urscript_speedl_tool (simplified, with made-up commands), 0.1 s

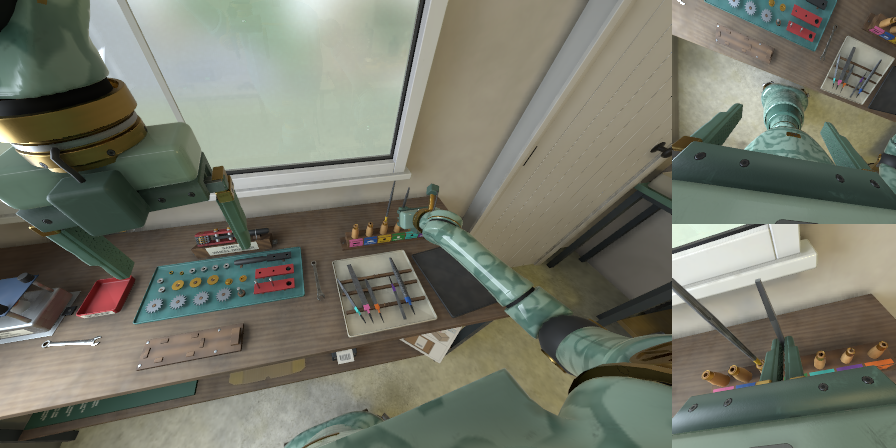R 222 503 538, -16 51 85, 98 0 18, 5. L -162 193 144, 1 100 1, 95 -1 31, 110. Base. Camera 1350, 0 73 69, 100 0 0

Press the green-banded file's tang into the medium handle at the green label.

right: speedl(in_tool([-0.055, -0.003, 0.024, 0.00, 0.00, 0.00]), a=5)
right: rq_move(254)
left: speedl(in_tool([0.000, 0.000, 0.000, 0.00, 0.00, 0.00]), a=5)
left: rq_move(0)
set_base([0.000, 0.000, 0.00])
